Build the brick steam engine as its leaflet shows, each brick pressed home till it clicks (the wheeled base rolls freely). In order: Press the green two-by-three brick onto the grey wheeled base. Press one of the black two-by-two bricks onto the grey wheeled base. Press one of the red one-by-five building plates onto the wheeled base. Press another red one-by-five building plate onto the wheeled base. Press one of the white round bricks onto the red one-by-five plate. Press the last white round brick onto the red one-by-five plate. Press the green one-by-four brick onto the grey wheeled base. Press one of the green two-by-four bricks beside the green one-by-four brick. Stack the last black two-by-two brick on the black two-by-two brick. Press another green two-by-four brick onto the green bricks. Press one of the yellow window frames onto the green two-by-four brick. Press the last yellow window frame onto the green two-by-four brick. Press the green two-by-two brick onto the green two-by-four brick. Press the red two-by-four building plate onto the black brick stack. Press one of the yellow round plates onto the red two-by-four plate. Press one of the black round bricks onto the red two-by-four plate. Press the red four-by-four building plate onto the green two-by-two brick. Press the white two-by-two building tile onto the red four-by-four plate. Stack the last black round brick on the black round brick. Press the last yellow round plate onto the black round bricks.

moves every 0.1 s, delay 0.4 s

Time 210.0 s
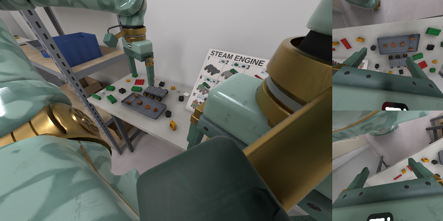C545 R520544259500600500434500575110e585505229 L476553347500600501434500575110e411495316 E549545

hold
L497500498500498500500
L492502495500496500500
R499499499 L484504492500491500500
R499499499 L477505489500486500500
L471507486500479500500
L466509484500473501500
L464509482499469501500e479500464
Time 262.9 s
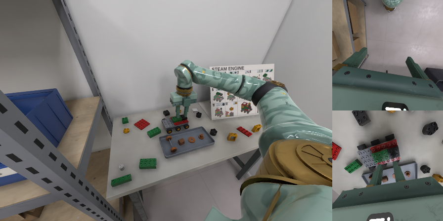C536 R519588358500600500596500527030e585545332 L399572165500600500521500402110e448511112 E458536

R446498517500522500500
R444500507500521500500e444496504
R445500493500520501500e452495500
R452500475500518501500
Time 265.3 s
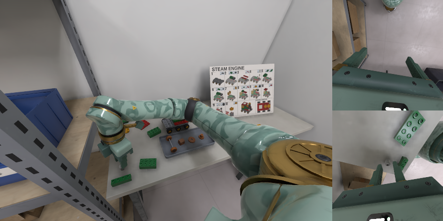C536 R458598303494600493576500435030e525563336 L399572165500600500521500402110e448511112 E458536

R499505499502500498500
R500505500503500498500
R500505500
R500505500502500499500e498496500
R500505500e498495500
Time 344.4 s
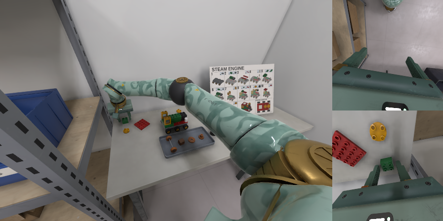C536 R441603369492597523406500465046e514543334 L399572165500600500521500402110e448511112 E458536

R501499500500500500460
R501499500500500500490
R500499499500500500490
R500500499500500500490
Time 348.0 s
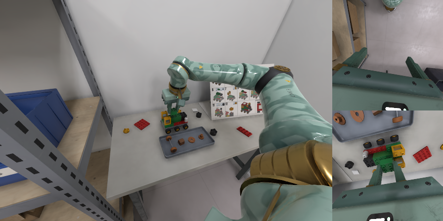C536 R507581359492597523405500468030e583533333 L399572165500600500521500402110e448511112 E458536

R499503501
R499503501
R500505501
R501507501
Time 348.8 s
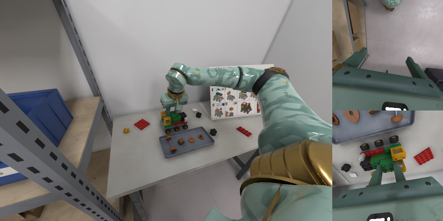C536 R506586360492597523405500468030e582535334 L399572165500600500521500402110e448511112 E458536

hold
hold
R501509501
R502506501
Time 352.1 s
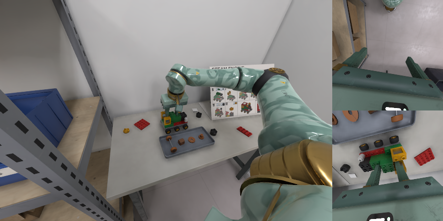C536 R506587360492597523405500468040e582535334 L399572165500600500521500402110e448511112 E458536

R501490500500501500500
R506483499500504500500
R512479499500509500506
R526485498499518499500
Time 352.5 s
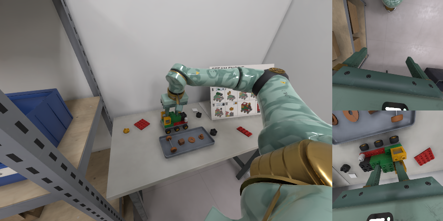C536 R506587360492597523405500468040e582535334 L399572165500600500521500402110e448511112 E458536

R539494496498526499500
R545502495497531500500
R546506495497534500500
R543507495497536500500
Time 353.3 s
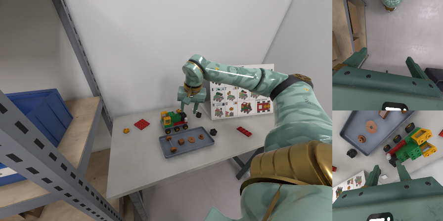C536 R529581358504598519403499524046e594538327 L399572165500600500521500402110e448511112 E458536

R538507495498538501500e518513479
R537507495498538502500e517516478
R537507495499538503500e517512478
R537507495499538503500e518505475
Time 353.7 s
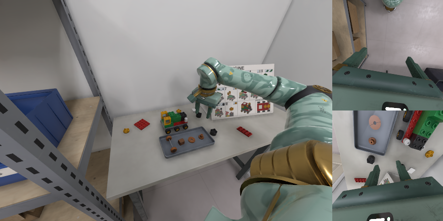C536 R546584356510599511431499572046e603543319 L399572165500600500521500402110e448511112 E458536

R537507495499538502500e517500474 Le498499500
R537507495500538502500e515499473
R538507496501537502500
R539507496501536502500
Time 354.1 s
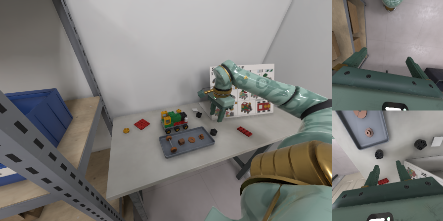C536 R562587354509600502480499598046e611549310 L399572165500600500521500402110e448511112 E458536

R539508496502535502500
R541510496502535502500
R539511496502532502500e508506474
R534512497502526501500e506502479
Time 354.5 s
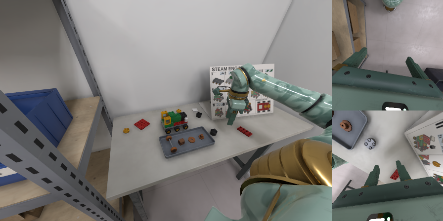C536 R578590352505600498536500593046e618549298 L399572165500600500521500402110e448511112 E458536

R526513497501519500500
R516512498501512500500
R508510500501507500500
R503505500500504500500
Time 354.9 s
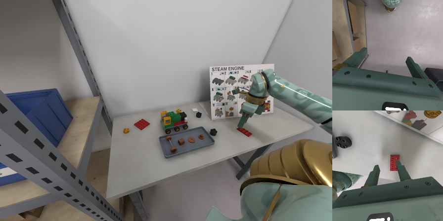C536 R595595350500600499576500565046e622553286 L399572165500600500521500402110e448511112 E458536

hold
hold
hold
hold
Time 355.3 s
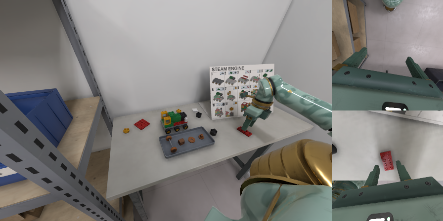C536 R601600350500600500586500551046e623555282 L399572165500600500521500402110e448511112 E458536

R499505500
R499511499
R499514499
R500513500
R500510500
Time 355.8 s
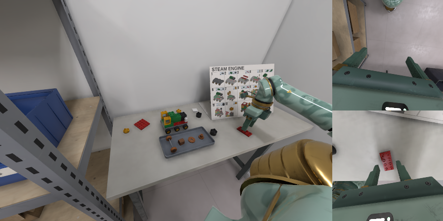C536 R601600350500600500586500550046e623555282 L399572165500600500521500402110e448511112 E458536

R500506500
hold
hold
R500500499501500500460
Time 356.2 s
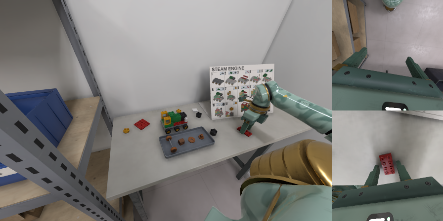C536 R601606350500600499586500550046e623557281 L399572165500600500521500402110e448511112 E458536

R500500499501500500460
R500500500500500500460
hold
hold
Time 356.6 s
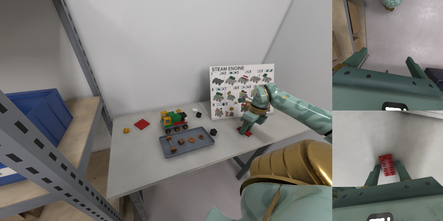C536 R601607350500600500586500550046e623558281 L399572165500600500521500402110e448511112 E458536

hold
hold
hold
R500495500
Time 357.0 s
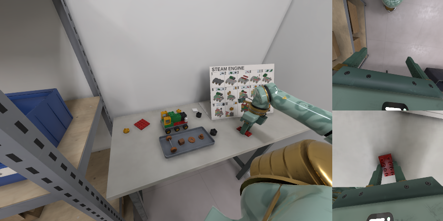C536 R601607350500600500586500550031e623558281 L399572165500600500521500402110e448511112 E458536

R499490500500499500500e500499501
R493484501500496500500e500495504
R484479503500492500500e499491510
R471479505500487500500e497488518
R459480507500483500500e494490525
R453482508499480500500e491489531
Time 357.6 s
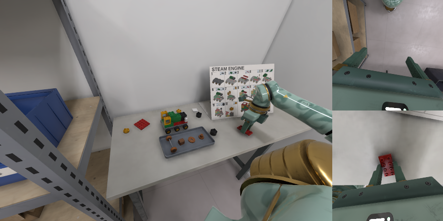C536 R600604350500600500586500551031e623557281 L399572165500600500521500402110e448511112 E458536

R453485508499478500500e489490532
R452486508500475501500e486490533
R453486508500475501500e484490533
R453486508500475501500e481489534
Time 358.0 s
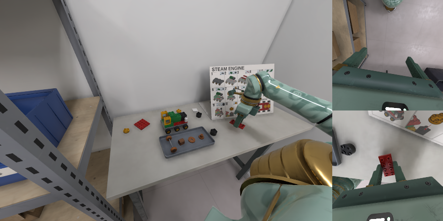C536 R587595352501600500573499568031e622553288 L399572165500600500521500402110e448511112 E458536

R454486508500475501500e479489534
R453486509500474501500
R453486509500475500500
R453486509500476500500
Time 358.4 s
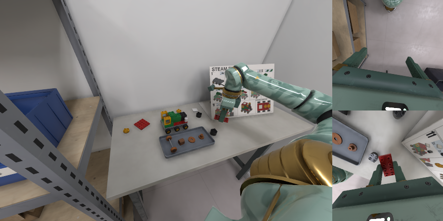C536 R566589356501600500544500590031e616548302 L399572165500600500521500402110e448511112 E458536

R452486508500476501500
R452487508500477501500
R453490509500480501500
R459497508500484501500
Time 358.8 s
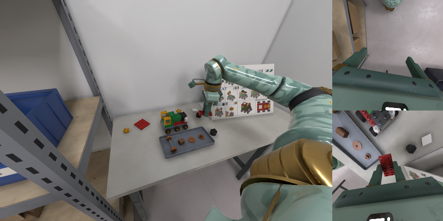C536 R546583359501600500508500600031e605543317 L399572165500600500521500402110e448511112 E458536

R469505506501489501500
R484510503501494500500
R495510500
R500506500
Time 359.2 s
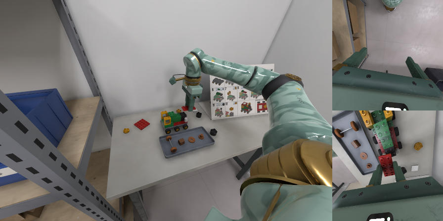C536 R525578363500600499476501597031e590538330 L399572165500600500521500402110e448511112 E458536

R501502499500500501500
hold
hold
R499504500
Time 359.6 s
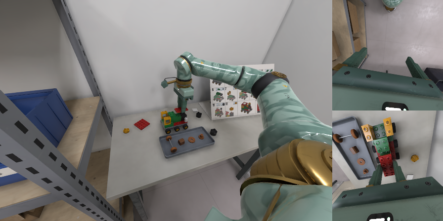C536 R519582364501600500468500595031e583538333 L399572165500600500521500402110e448511112 E458536

R497509499
R497511499
R498510499
R499507499
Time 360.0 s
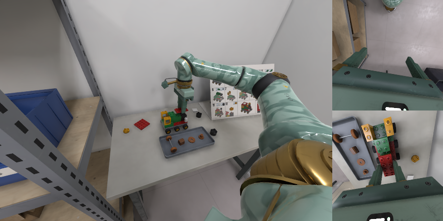C536 R519583364500600500468500595031e584538333 L399572165500600500521500402110e448511112 E458536

R500504499
R500502498
R500503498
R500505499
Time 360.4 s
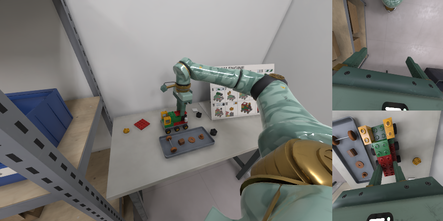C536 R518587364500600500468500595031e583539334 L399572165500600500521500402110e448511112 E458536

R501508499
R501511500
R502513500
R502513500
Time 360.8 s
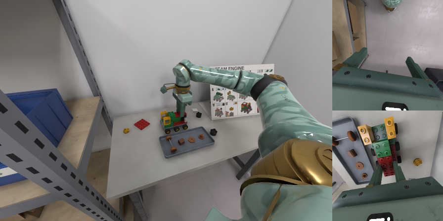C536 R517588363500600501468499595031e583540334 L399572165500600500521500402110e448511112 E458536

hold
hold
hold
R502512500
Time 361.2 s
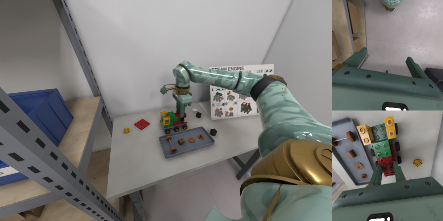C536 R517589364499600501468499595031e583540334 L399572165500600500521500402110e448511113 E458536

R502513500
hold
hold
hold
hold
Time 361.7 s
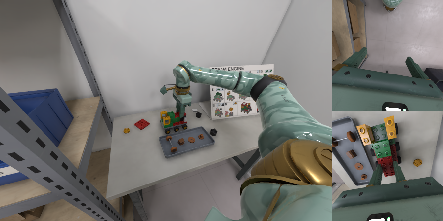C536 R517589364499600501468499595031e583541334 L399572165500600500521500402110e448511113 E458536

R502507500
R502501500499500499510
R502499500
hold
R500494499e499493500
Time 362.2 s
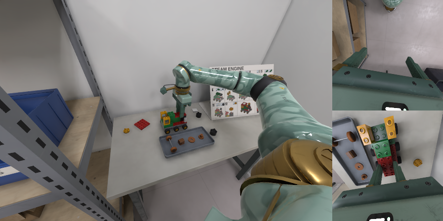C536 R517589364499600501468499595031e583540334 L399572165500600500521500402110e448511113 E458536

R499490500e499493500
R492483499500497500500
R483480497500492500505
R469482494500486500500
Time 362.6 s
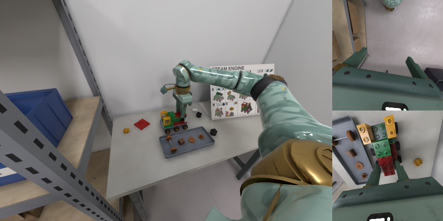C536 R518589363500600500468500595041e583540333 L399572165500600500521500402110e448511112 E458536

R457488492500481500500
R450494491500477500500
R448498490500475500500
R448500490500474500500
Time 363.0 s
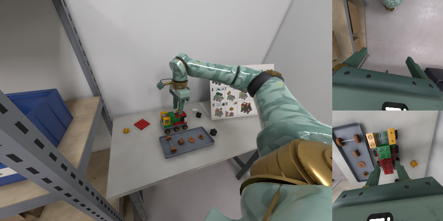C536 R512582362500600500460500592046e580537335 L399572165500600500521500402110e448511112 E458536

R449500491500472501500
R450501491500472501500
R449504490500472501500
R449508490500472501500
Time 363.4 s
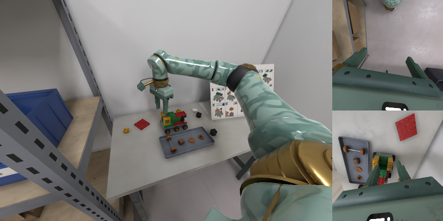C536 R491579358501600500432500573046e563534340 L399572165500600500521500402110e448511112 E458536

R451513491500473501500
R455521492500475501500
R460529493500477501500
R472532495501481501500
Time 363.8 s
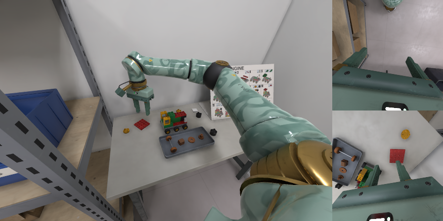C536 R469580354500600500408500539046e542531341 L399572165500600500521500402110e448511112 E458536

R484530497501486501500
R493523499500491501500
R498516500500495500500
R500508500
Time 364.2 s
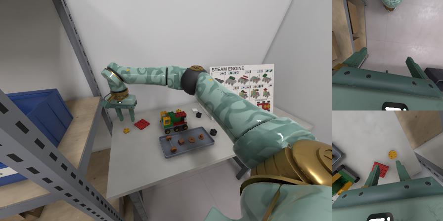C536 R452588351500600499400500508046e523534338 L399572165500600500521500402110e448511112 E458536

hold
hold
R500505500
R500510499
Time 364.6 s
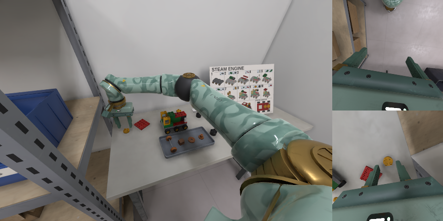C536 R448599350500600500400500492046e518540336 L399572165500600500521500402110e448511112 E458536

R500513499500501500500
R500514500
R500511500
R500506500
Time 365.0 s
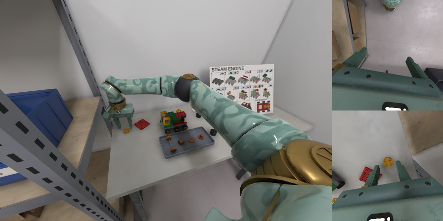C536 R447601350500600500400500492046e518541336 L399572165500600500521500402110e448511112 E458536

hold
hold
R501500499500500500460
R501500500500500500460
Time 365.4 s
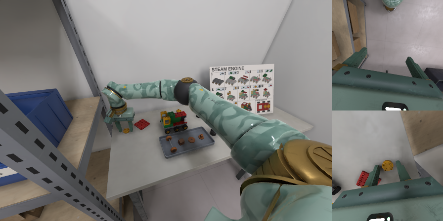C536 R447606350500600500400500493046e518544336 L399572165500600500521500402110e448511112 E458536

R501500500500500500463
hold
hold
hold
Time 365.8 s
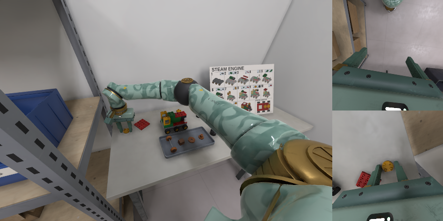C536 R447606350500600500400500493037e518544336 L399572165500600500521500402110e448511112 E458536

R500495500
R500489500500501501500
R502479500500504501500
R506471501500509500500
R516464503500515499500
R527461505500519500500
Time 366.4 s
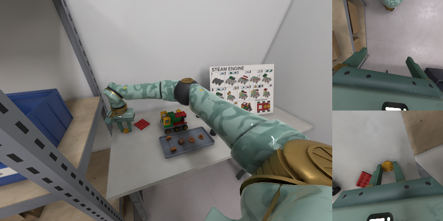C536 R447606350500600500400500493030e518544336 L399572165500600500521500402110e448511112 E458536

R537466506500523500500
R544473507500526499500
R548480508499527499500
R549485508499528500500
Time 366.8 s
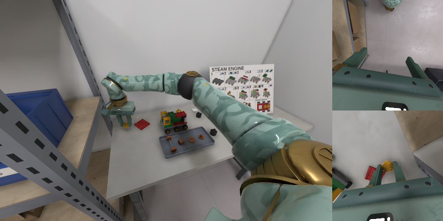C536 R449597351500600500400500502030e522537337 L399572165500600500521500402110e448511112 E458536

R550488508500528500500
R551491508500528499500
R552493509499528499500
R552494509499527499500
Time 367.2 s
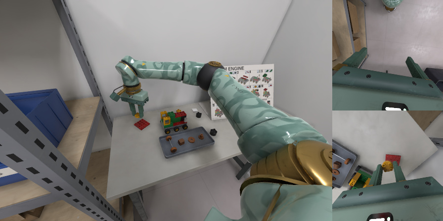C536 R468582354500600501409499541030e540532341 L399572165500600500521500402110e448511112 E458536

R552495509500525499500
R552497509500523499500
R544503507500519499500
R533510505500513499500
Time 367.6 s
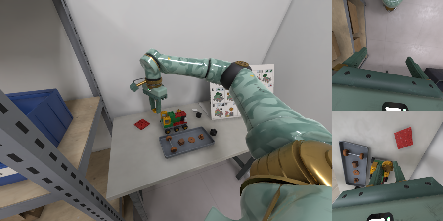C536 R489578358499600500433499575030e560532340 L399572165500600500521500402110e448511112 E458536

R518513503500507499500
R507512501500503500500
R502507500
hold
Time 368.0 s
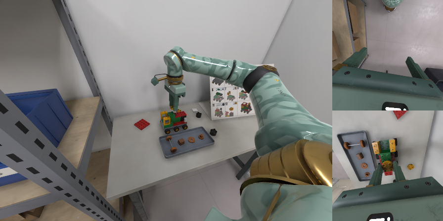C536 R510577362500600500461499592030e577534336 L399572165500600500521500402110e448511112 E458536

hold
hold
R498500500
R496501500500501500500
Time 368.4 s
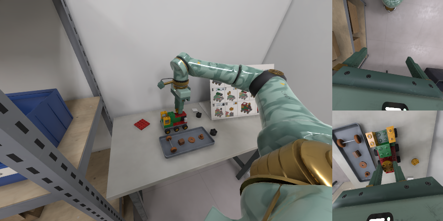C536 R515582362500600500467500595030e581536334 L399572165500600500521500402110e448511112 E458536

R496504499
R497506499
R499507499
R499506499
R499505499
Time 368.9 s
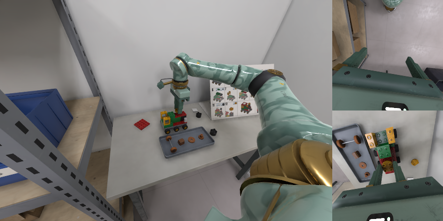C536 R514583363500600500468500595030e580536335 L399572165500600500521500402110e448511112 E458536

R499504499
R500503498
R501502498
R501504499
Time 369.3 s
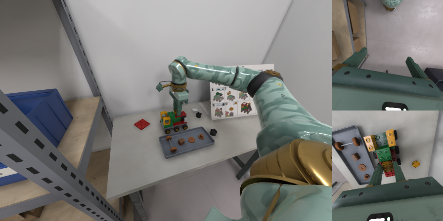C536 R513585362500600500468500595030e580537335 L399572165500600500521500402110e448511112 E458536

R501507499
R501509499
R501509499
hold
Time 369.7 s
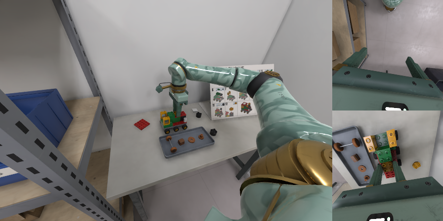C536 R513587362500600501468499595030e580538335 L399572165500600500521500402110e448511112 E458536

hold
hold
R502509499
R502510499
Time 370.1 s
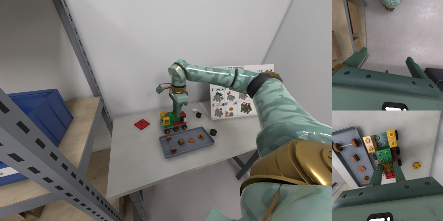C536 R513587362500600501468499595030e580538335 L399573165500600500521500402110e448511112 E458536

R502511499
R502511499
hold
hold
R502506499
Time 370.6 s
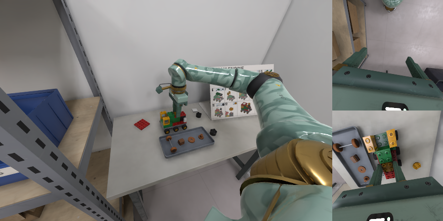C536 R512588362499600501468499595030e580538335 L399573165500600500521500402110e448511112 E458536

R502501499499500499510
R502500499
hold
R501499499499500500500
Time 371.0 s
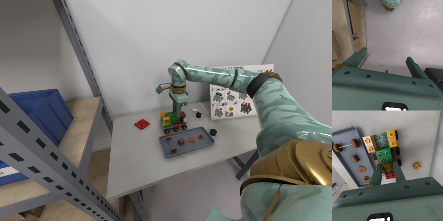C536 R512588362499600501468498595030e580538336 L399573165500600500521500402110e448511113 E458536

R500498500
R500495500
R501491500
R509487497
